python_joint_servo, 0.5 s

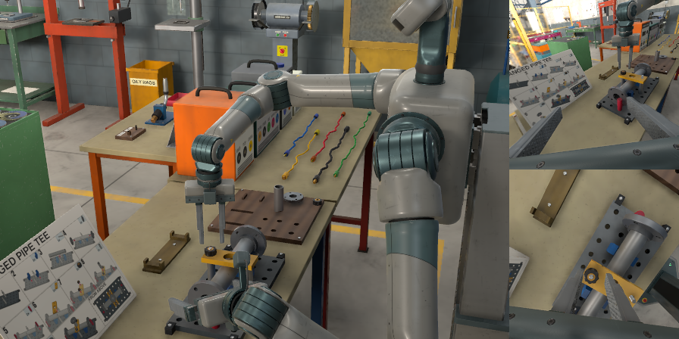R joints 85 14 -102 93 -96 77 148, 586 5 145, 0 0 -100, -93 -37 0, 43. L joints -13 30 49 124 -84 88 -44, 428 425 261, 65 -65 -41, -71 -71 0, 128. Torso joints 845. Base. Camera -8 1430 986, 29 -88 -38, -95 -31 -1
right.servo_j([1.488, 0.248, -1.777, 1.621, -1.671, 1.348, 2.582])
right.gripper.move(0.043)
left.servo_j([-0.232, 0.525, 0.849, 2.156, -1.459, 1.538, -0.771])
left.gripper.move(0.128)
torso.move(0.845)
base.move(0.000, 0.000, 0.000)

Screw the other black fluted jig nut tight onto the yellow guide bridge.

right.servo_j([1.534, 0.457, -1.805, 1.835, -1.675, 1.340, 2.173])
left.servo_j([-0.233, 0.522, 0.848, 2.153, -1.461, 1.538, -0.776])
torso.move(0.847)
